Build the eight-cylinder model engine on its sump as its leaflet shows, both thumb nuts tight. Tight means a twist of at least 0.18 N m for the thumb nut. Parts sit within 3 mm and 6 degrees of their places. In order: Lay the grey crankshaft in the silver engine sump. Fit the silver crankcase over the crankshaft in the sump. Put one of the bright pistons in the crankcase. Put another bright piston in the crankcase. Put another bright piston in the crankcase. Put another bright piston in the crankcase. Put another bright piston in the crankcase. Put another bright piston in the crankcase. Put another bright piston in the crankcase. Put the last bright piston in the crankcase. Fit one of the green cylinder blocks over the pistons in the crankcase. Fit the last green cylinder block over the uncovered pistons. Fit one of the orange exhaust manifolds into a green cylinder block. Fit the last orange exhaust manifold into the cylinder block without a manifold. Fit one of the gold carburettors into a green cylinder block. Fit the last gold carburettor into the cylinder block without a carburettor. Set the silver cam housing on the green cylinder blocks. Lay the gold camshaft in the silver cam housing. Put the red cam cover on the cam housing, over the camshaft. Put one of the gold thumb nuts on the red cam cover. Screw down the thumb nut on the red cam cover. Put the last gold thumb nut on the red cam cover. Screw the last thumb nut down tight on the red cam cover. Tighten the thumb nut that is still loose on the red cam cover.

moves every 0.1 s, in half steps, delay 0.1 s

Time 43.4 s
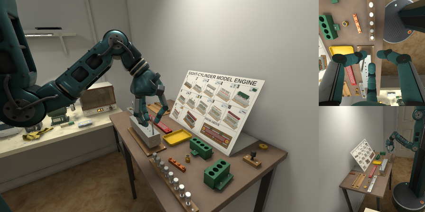C522 R486559357499600501400499506024t500480652i518510651m482510652e415528333

R504610488499506498500t500498501i501501501m498501501
R502586495
R501562497
R500534500
hold
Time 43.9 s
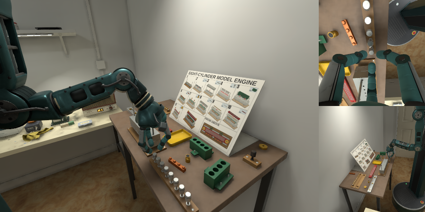C522 R487581354500600500400500510025t500479653i518510652m482511652e409527330

R498502501
hold
R500502500
R500510500
R501522502
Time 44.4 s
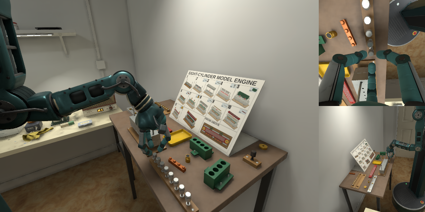C522 R487582355500600500400500510025t500479653i518510652m481511652e409527330

R501528502
R501528502
R500520500
R500510500
hold
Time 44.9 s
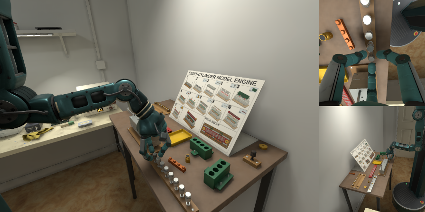C522 R487588355500600500400500510025t500479653i518510652m481511652e409527330

hold
Rt500502500m501500500
Rt500505500i496498500m504498500
Rt500505500
Rt500505500m504498500
Rt500505500i496498500m504498500
Rt500505500i496498500m504498500
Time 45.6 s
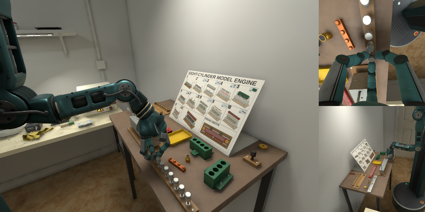C522 R487588355500600500400500510017t500484653i515508652m485509652e409527330

Rt500505500i496498500m504498500
Rt500502499i498499499m503498499
Rt500505497i494496496m507496496
Rt500508495i489494493m511494493
Rt500509495
hold
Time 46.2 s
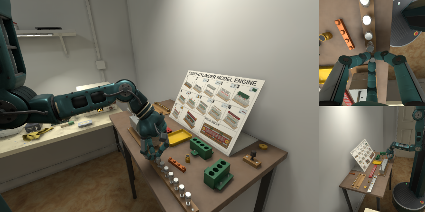C522 R487588355500600500400500510011t500488652i512507652m487507652e409527330

hold
R500480500
R501458502
R498428512500496500500
R496406523500490500500
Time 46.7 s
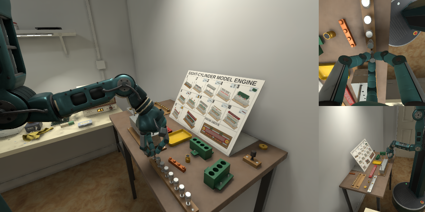C522 R487583355500600500400500510010t500488652i512507652m487507652e409527330

R494386537501486502500
R493374546501484502500
R491370553501480502500
R491376558499478503500
R489394558499478503500
